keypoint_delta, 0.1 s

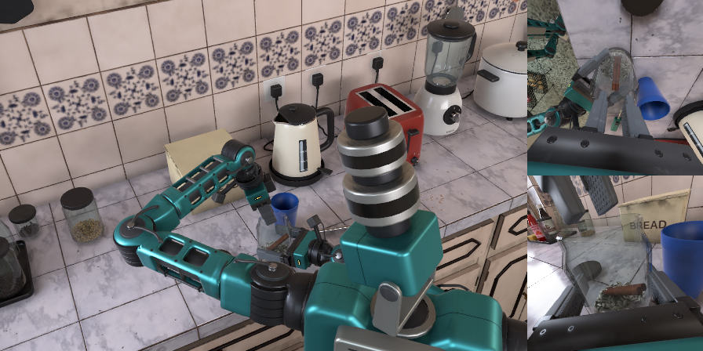R -20 1002 1014, -86 17 48, 49 1 87, 90. L -24 902 1008, 30 95 7, -22 -1 98, 26. Camera 1060, -2 61 79, 100 4 0

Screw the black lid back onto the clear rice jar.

R500500500505500509495499492 L467485497479504536493506458
